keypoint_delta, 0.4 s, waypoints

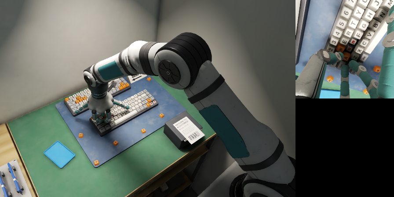R -148 835 609, 0 100 0, 14 0 -99, 18, tips 0 -17 147, 108 -35 133, 10 14 147, -10 14 146, -108 -35 134. Base. Camera 895, 4 75 65, 100 -5 0

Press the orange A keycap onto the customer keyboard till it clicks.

R502500506502500490499500511t500505500i504499497m495494500r502496500l496498496 B500500500
